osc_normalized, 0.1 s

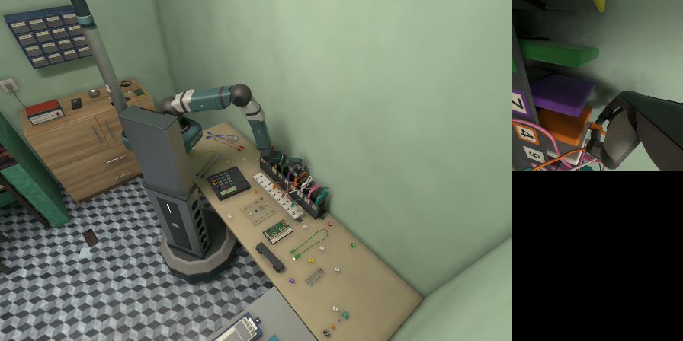R 214 -647 177, -35 -75 -55, 87 -48 10, 1, tips 17 34 106, 19 54 108, 6 45 63. Base. Camera -797 -754 1249, 64 24 -73, 37 -93 1

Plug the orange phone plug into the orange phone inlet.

[0.000, 0.005, 0.001, 0.000, 0.000, 0.000, 1.00, 0.000, 0.000, 0.000, 0.000, 0.000, 0.000, 0.000, 0.000, 0.000, 0.000, 0.000, 0.000]
